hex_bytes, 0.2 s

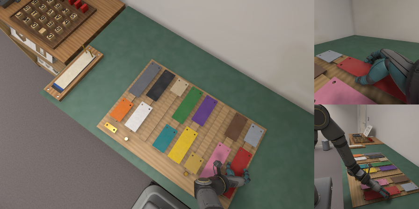R 355 829 33, 40 69 61, 88 -10 -46, 51, tips 13 7 105, 18 68 105, 3 74 105. Base. Camera 1702, 4 94 34, 100 -4 0

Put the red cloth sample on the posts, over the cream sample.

8C481B74780080080092380080D8008017F28007FF7DD804800800800
